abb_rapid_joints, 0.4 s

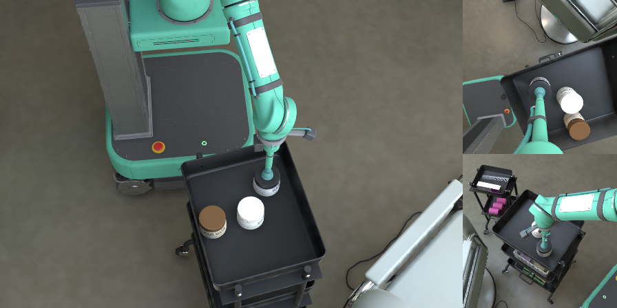R joints 72 30 18 81 -16 60 -88, 240 -567 742, 0 0 -100, 0 -100 0, 0. Torso joints 432. Camera 68 -1337 2291, 5 48 -88, 100 -10 0
MoveAbsJ [72.3,30.2,18.1,80.7,-16.3,59.9,-88.0], vmax, fine, tool0;
g_MoveTo 0.0;
Set_torso [431.9];

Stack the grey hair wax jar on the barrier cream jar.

MoveAbsJ [72.3,26.9,14.9,80.3,-19.0,68.2,-90.7], vmax, fine, tool0;
